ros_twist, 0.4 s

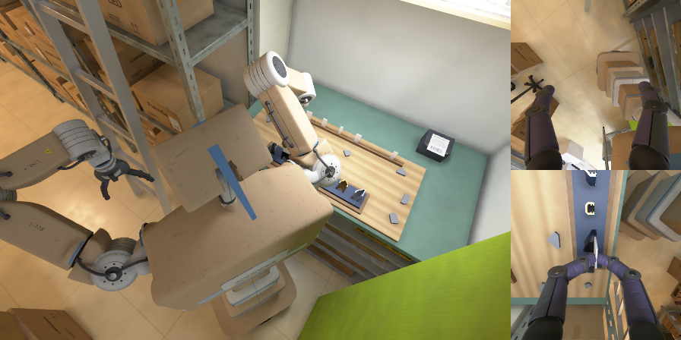R 289 -365 164, -1 3 -100, -47 88 3, 0, tips 0 -7 145, 0 7 146. L 318 259 255, 0 0 -100, 0 -100 0, 126, tips 0 75 146, 0 -74 147. Base. Camera -215 50 979, 47 -24 -85, -46 -89 0

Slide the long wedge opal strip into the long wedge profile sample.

right_twist: {linear: {x: 0.001, y: 0.000, z: -0.020}, angular: {x: 0.00, y: 0.00, z: 0.00}}
right_gripper: {position: 0.000}
right_thumb: {thumb_x: 0.000, thumb_y: 0.000, thumb_z: 0.000}
right_index: {index_x: 0.000, index_y: 0.000, index_z: 0.000}
left_twist: {linear: {x: 0.000, y: 0.000, z: 0.000}, angular: {x: 0.00, y: 0.00, z: 0.00}}
left_gripper: {position: 0.126}
left_thumb: {thumb_x: 0.000, thumb_y: 0.000, thumb_z: 0.000}
left_index: {index_x: 0.000, index_y: 0.000, index_z: 0.000}
cmd_vel: {linear: {x: 0.000, y: 0.000}, angular: {z: 0.000}}
